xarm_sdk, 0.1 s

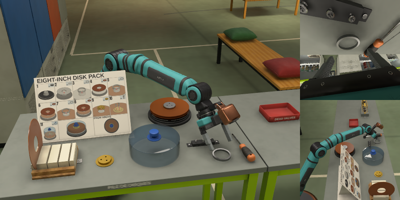R 703 859 58, 44 45 -78, -71 70 0, 96. Base. Camera 1765 792 814, -86 -18 -47, -19 98 -3
arm.set_servo_cartesian([702.5, 859.2, 57.9, 179.8, 38.7, -134.9])
arm.set_gripper_position(740)
base.move(0.0, 0.0, 0.0)

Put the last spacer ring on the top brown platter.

arm.set_servo_cartesian([706.6, 863.2, 47.0, 179.8, 38.7, -134.8])
